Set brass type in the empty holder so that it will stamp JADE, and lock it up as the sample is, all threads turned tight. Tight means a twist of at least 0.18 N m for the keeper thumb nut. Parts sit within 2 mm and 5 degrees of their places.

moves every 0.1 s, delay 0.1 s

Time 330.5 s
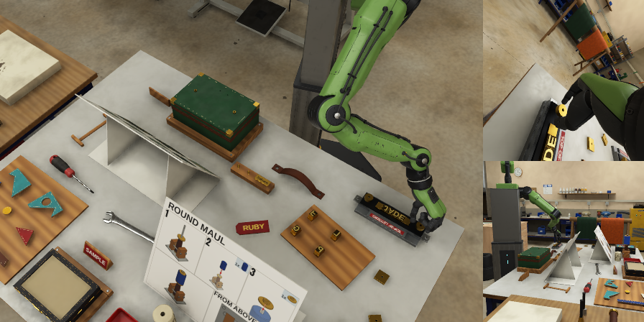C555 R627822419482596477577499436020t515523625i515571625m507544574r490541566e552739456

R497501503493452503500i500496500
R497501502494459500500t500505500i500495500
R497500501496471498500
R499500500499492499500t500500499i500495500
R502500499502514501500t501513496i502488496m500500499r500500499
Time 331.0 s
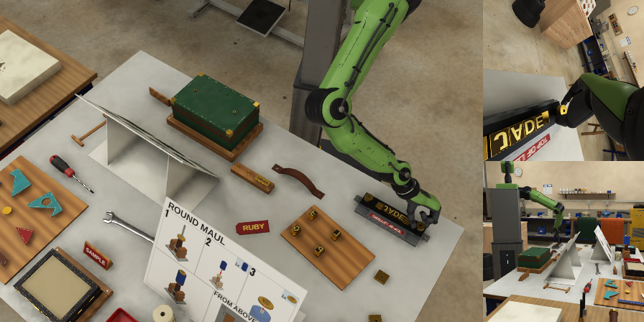C555 R626822420504591459600499509011t515529625i515566626m507544574r490541566e550727449

R503499499505532501500t502525490i504476490m500500497r500500497
R503499499507542499500t504531488i505473488
R502499498507547496500t504532486i505471486m500500497r500500497
R501498498506547495500t504534485i506468485m500500497r500500497
R501498497506547494500t504533485i506469485m500500497
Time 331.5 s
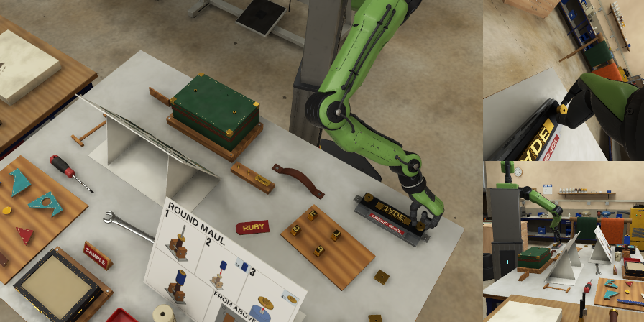C555 R627822419486595471589499455008t515531624i515564625m507544571r490541563e551735454

R500498497505547492500t504531487i506469486m500500497r500500497
R499498498504547491500t504529488i504471487m500500497
R498498498503547490500t504527489i504473489m500500497r500501497
R496498498501547489500t503525490i504475490m500500497r500501497
R496498499500546488500t504523491i501476490m500500497
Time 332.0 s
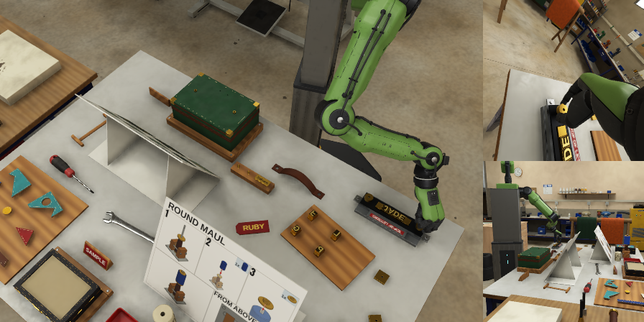C555 R627822419486599494522497403007t514532624i518564625m507544566r490541559e558749461

R496499500498546487500t505523491i501476490r500501498
R495499501496547487500i504477491m500501498
R495499502494547488500t502522492i504478492r500501499
R496499503493547489500
R497499503491547490500t500521492
